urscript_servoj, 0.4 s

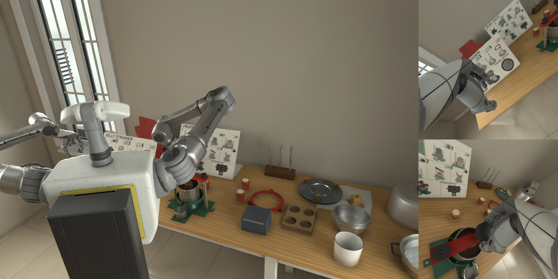R joints 101 58 -104 113 -97 97 -28, 512 -252 253, 0 1 -100, 17 -99 -1, 46, tips 13 18 134, 26 81 135, 7 80 135, -11 45 61. L joints 61 85 -51 121 89 -56 14, 605 311 343, 0 0 -100, -78 63 0, 42, tips 14 -22 134, 25 -80 135, 7 -80 135, -11 -43 71. Torso joints 781. Base. Camera -785 -282 995, 90 -7 -43, -10 -99 -6
servoj([1.7679, 1.0176, -1.8113, 1.9712, -1.6859, 1.6901, -0.4887]) # right
rq_move(142) # right
set_thumb([0.013, 0.018, 0.134]) # right
set_index([0.026, 0.081, 0.135]) # right
set_middle([0.007, 0.080, 0.135]) # right
set_ring([-0.011, 0.045, 0.061]) # right
servoj([1.0629, 1.4838, -0.8858, 2.1110, 1.5605, -0.9811, 0.2486]) # left
rq_move(152) # left
set_thumb([0.014, -0.022, 0.134]) # left
set_index([0.025, -0.080, 0.135]) # left
set_middle([0.007, -0.080, 0.135]) # left
set_ring([-0.011, -0.043, 0.071]) # left
set_torso([0.781])
set_base([0.000, 0.000, 0.0000])

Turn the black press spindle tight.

servoj([1.6711, 0.9650, -1.7996, 1.6333, -1.2450, 1.7979, 0.1000]) # right
rq_move(180) # right
set_thumb([0.014, 0.040, 0.130]) # right
set_index([0.024, 0.071, 0.134]) # right
set_middle([0.007, 0.071, 0.133]) # right
set_ring([-0.011, 0.046, 0.061]) # right
servoj([1.0630, 1.4827, -0.8858, 2.1098, 1.5613, -0.9810, 0.2481]) # left
set_thumb([0.013, -0.021, 0.134]) # left
set_ring([-0.011, -0.044, 0.071]) # left
set_base([0.000, 0.000, 0.0001])
